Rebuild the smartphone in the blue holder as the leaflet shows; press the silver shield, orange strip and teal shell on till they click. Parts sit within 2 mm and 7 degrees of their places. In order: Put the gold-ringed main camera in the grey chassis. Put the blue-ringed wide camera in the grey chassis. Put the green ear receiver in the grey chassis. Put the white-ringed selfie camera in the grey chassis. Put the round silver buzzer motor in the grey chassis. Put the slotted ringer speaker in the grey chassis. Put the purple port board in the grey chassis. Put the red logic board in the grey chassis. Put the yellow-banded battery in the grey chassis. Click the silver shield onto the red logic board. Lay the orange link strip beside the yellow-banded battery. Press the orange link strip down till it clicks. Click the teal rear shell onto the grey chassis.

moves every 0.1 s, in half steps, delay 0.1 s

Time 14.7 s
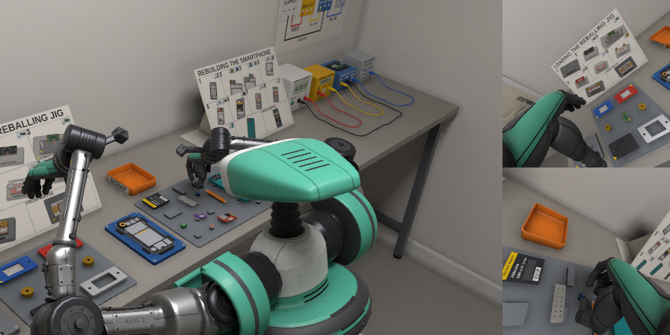C530 R494749653500600499460501592010t517529607i518565608m506543574r490540566l479539560e589706636 L425689526500600499576499435096t515512623i521394624m504394625r487393622l472396602e449690442

R511530513
R502524504
R500514500
hold
hold
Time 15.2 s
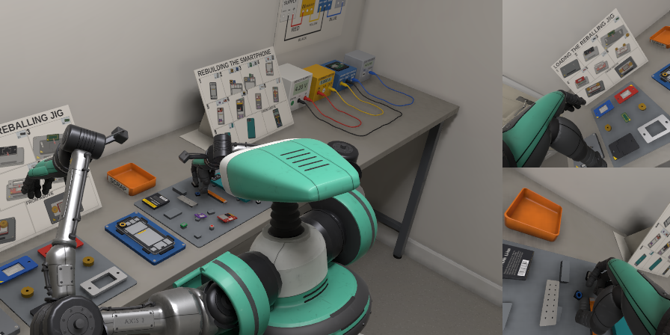C530 R495754654501600500462501592010t517529607i518565608m506543574r490540566l479539560e590708636 L425689526500600499576499435096t515512623i521394624m504394625r487393622l472396602e449690442

hold
R500500500
hold
R500502500
R500504498500502500500
R500512498
R500518500
R500520500
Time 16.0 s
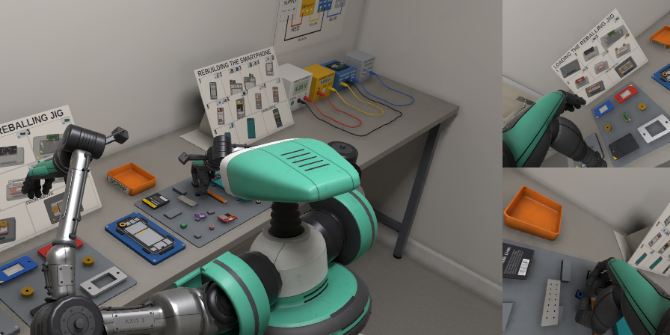C530 R495756654501600500463501593010t517529607i518565608m506543574r490540566l479539560e590709636 L425689526500600499576499435096t515512623i521394624m504394625r487393622l472396602e449690442

R500520500t500503500i500497500
R500514500t500505500i500494500
R500508500
Ri500494500
Ri501494500
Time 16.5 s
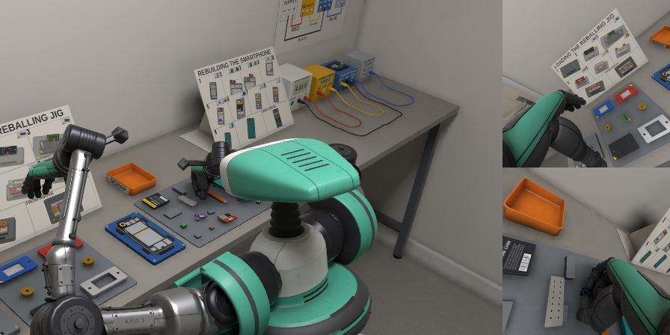C530 R495760654501600500463501593003t517533607i518560608m506543574r490540566l479539560e590710636 L425689526500600499576499435096t515512623i521394624m504394625r487393622l472396602e449690442

Rt500498499i500498499
Rt501501498i501497497m500500498r500500498l500500498
Rt501502498m500500497r500500497
Rt501505498i501496498m500500497l501500497
Rt500504499m500500497r500500497
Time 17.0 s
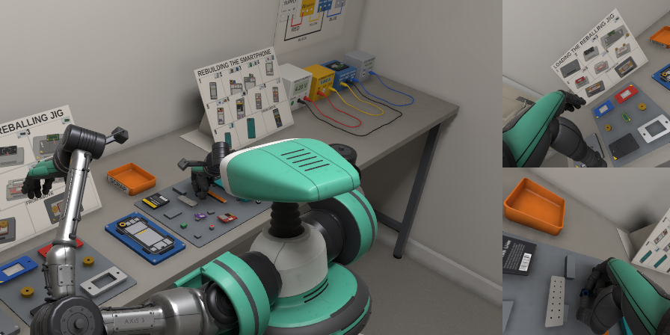C530 R495760654501600500463501593003t518533606i519558608m506543572r490540564l479539558e590710636 L425689526500600499576499435096t515512623i521394624m504394625r487393622l472396602e449690442

R500492500t500503499m500500497r500500497l501501498
R500482500m500500497l500500498
R498460496498500500500t500503498m500500497r500500497l500500498e496482502
R491444489498498502500e492476501
R472448471496492502500m500500497r499501498l500501498
